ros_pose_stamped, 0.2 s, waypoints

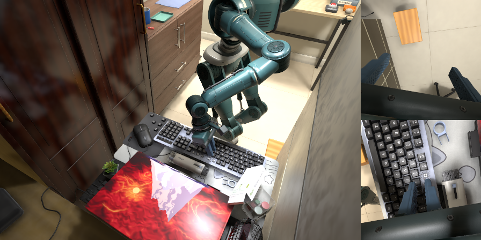R 326 -574 66, 32 12 -94, 34 -94 -1, 16. L 433 279 190, 0 0 -100, 0 100 0, 110. Base. Camera 616 -993 753, -51 46 -72, 67 74 0
right_pose: {position: {x: 0.3260, y: -0.5742, z: 0.0664}, orientation: {x: -0.970, y: -0.168, z: -0.171, w: 0.034}}
right_gripper: {position: 0.0157}
left_pose: {position: {x: 0.4326, y: 0.2792, z: 0.1896}, orientation: {x: 0.000, y: 1.000, z: 0.000, w: 0.000}}
left_gripper: {position: 0.1100}
base: {forward: 0.0000, left: 0.0000, turn_left: 0.000}

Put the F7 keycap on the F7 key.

right_pose: {position: {x: 0.2744, y: -0.5793, z: 0.0667}, orientation: {x: -0.970, y: -0.170, z: -0.171, w: 0.034}}
right_gripper: {position: 0.0230}
left_pose: {position: {x: 0.4321, y: 0.2794, z: 0.1889}, orientation: {x: 0.000, y: 1.000, z: 0.000, w: 0.000}}
